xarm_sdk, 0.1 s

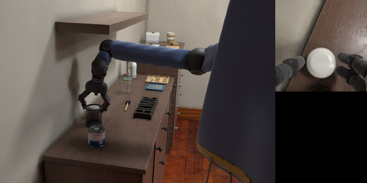R 1021 58 60, 39 -6 -92, -44 -89 -12, 65, tips 0 -45 176, 15 43 178, -15 43 178. Camera -324 713 628, 78 -54 -31, -56 -83 4
arm.set_servo_cartesian([1021.0, 58.2, 60.2, -172.4, -22.0, -29.0])
arm.set_gripper_position(365)
arm.move_thumb(0.0, -45.1, 176.2)
arm.move_index(15.2, 42.9, 177.7)
arm.move_middle(-15.2, 42.9, 177.5)

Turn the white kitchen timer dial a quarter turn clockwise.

arm.set_servo_cartesian([1021.0, 57.0, 60.8, -172.2, -22.0, -21.6])
arm.set_gripper_position(366)
arm.move_thumb(0.0, -44.8, 176.1)
arm.move_index(15.2, 43.7, 177.8)
arm.move_middle(-15.2, 43.1, 177.6)
